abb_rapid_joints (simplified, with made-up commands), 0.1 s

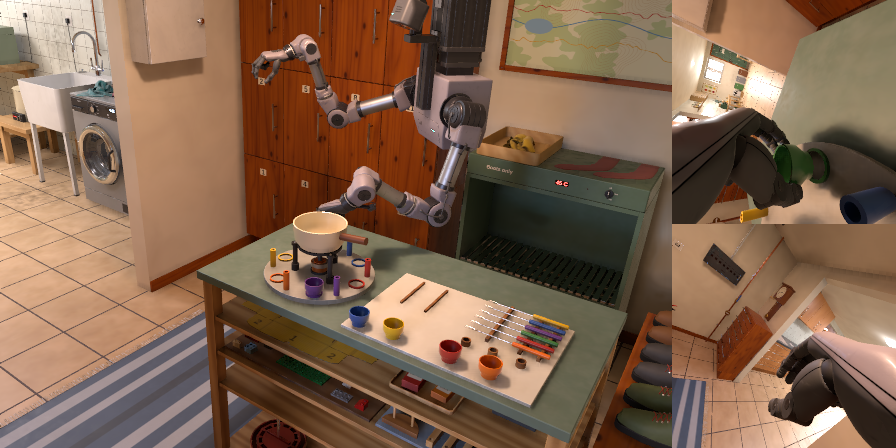R joints 60 26 100 28 -95 0, 644 -406 500, 46 -2 -89, 89 9 45, 30, tips 15 25 125, 22 69 125, 5 70 125, -11 40 66, -27 38 59. L joints 10 2 113 24 -85 -69, 527 233 81, 41 22 -89, -41 91 3, 50, tips 14 -14 125, 23 -79 125, 5 -78 125, -12 -43 55, -28 -40 50. Torso joints 731. Base. Camera 980 1982 931, -25 -88 -41, -97 26 3
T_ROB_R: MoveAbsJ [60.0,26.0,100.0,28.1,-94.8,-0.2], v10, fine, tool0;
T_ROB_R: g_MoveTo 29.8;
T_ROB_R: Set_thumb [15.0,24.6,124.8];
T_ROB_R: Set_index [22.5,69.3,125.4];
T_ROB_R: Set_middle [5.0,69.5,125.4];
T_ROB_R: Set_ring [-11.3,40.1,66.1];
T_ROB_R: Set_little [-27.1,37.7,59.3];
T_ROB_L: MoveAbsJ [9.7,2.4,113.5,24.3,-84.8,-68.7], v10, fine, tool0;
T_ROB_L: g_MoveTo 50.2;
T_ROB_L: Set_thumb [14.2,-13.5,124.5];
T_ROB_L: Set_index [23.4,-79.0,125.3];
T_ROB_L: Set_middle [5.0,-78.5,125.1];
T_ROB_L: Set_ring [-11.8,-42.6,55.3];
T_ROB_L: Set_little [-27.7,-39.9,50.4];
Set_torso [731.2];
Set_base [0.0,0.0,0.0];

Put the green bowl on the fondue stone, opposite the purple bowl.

T_ROB_R: g_MoveTo 29.9;
T_ROB_R: Set_thumb [15.1,24.5,124.7];
T_ROB_R: Set_index [22.1,69.4,125.3];
T_ROB_R: Set_middle [5.0,69.6,125.4];
T_ROB_R: Set_ring [-11.6,40.6,65.6];
T_ROB_R: Set_little [-27.1,37.6,59.0];
T_ROB_L: MoveAbsJ [8.9,2.3,112.0,24.3,-82.4,-69.7], v150, fine, tool0;
T_ROB_L: g_MoveTo 35.1;
T_ROB_L: Set_thumb [15.6,-31.7,122.2];
T_ROB_L: Set_index [22.5,-69.8,124.3];
T_ROB_L: Set_middle [5.0,-69.2,123.1];
T_ROB_L: Set_ring [-11.6,-42.2,55.7];
T_ROB_L: Set_little [-27.4,-39.6,50.6];
Set_base [-0.1,0.1,0.0];
